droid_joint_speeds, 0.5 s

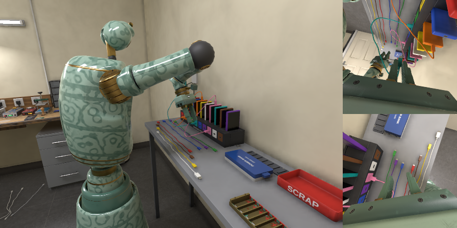R joints 124 28 -113 124 -127 113 -67, 426 -171 137, 17 -39 -91, -86 -51 6, 36. L joints 98 48 -71 102 -84 80 -61, 509 95 264, 0 -74 -67, 100 0 1, 11. Torso joints 248. Base. Camera 35 -956 406, 33 91 -26, 93 -35 -4

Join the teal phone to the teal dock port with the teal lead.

[-0.01, 0.24, -0.26, -0.17, -0.13, 0.07, 0.20, 0.67, 0.09, -0.68, -0.08, -0.58, -0.12, -0.08, 0.10, 1.00, 0.000, 0.000, 0.000, 0.000]
